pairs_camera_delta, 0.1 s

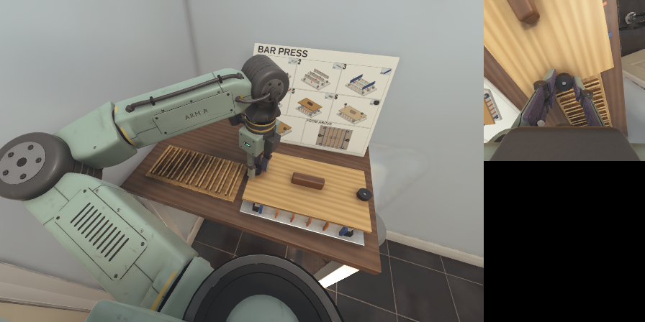R 39 18 538, 0 65 76, -66 58 -48, 29. Base. Head 14 50. Camera 1344, 0 -65 -76

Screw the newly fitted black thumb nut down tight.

position x=+0 y=-1 z=+1 rotation rx=+0.0 ry=+15.6 rz=+18.3 grip=-10 | base forward=+0 left=+0 turn_left=+0.0
